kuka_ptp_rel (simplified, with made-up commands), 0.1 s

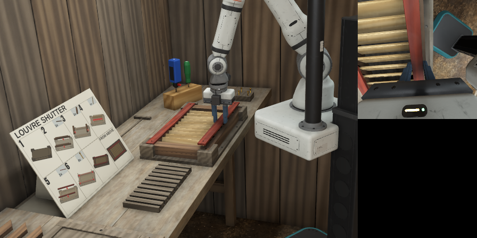R joints -47 25 139 -9 17 111, 300 242 80, 3 -4 -100, -82 -57 0, 29. Torso joints 529. Base. Camera -1087 1289 769, 79 -49 -36, -55 -83 -7

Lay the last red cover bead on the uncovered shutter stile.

GRIP(19.3)
